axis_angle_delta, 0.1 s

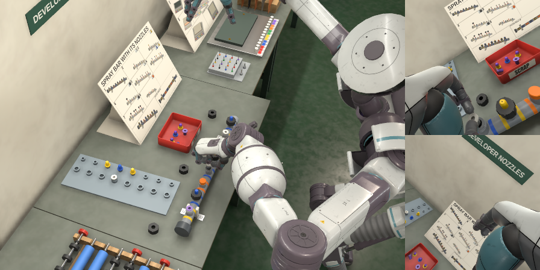R 682 -195 500, 0 0 -100, 100 0 0, 119, tips 21 -14 152, 30 130 154, 6 130 155. L 644 103 99, 3 -4 -100, -97 25 -4, 5, tips 25 -39 133, 27 -73 136, 9 -55 79. Base. Camera 605 1161 1398, 4 -68 -73, -99 -10 4

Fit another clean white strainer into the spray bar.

right position: -0.1 0.0 0.1; rotation: -0.05 -0.93 0.36 0.1; thumb: 0.0 0.0 0.0; index: 0.0 0.0 0.0
left position: 0.0 0.0 -0.7; rotation: -0.70 -0.71 -0.06 0.1; gripper: 0.0; thumb: 0.0 -0.6 -0.2; index: 0.1 0.6 -0.3; middle: 0.0 0.0 0.0
base: 0.0 0.0 0.0
